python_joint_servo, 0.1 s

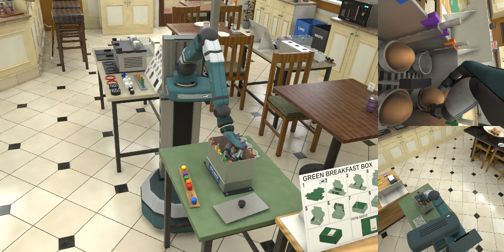R joints -12 41 109 -18 -47, 659 118 140, 40 -36 -84, 66 75 0, 18, tips 15 24 124, 15 69 125, 7 44 63. Torso joints 677. Base. Camera 1813 -311 1033, -85 17 -51, 17 98 5
arm.servo_j([-0.218, 0.717, 1.903, -0.310, -0.824])
arm.gripper.move(0.018)
arm.move_thumb(0.015, 0.024, 0.124)
arm.move_index(0.015, 0.069, 0.125)
arm.move_middle(0.007, 0.044, 0.063)
torso.move(0.677)
base.move(0.000, 0.000, 0.000)

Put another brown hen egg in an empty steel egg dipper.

arm.servo_j([-0.219, 0.751, 1.898, -0.341, -0.824])
arm.gripper.move(0.003)
arm.move_thumb(0.016, 0.033, 0.122)
arm.move_index(0.016, 0.060, 0.123)
arm.move_middle(0.007, 0.044, 0.064)
base.move(0.000, 0.000, 0.001)
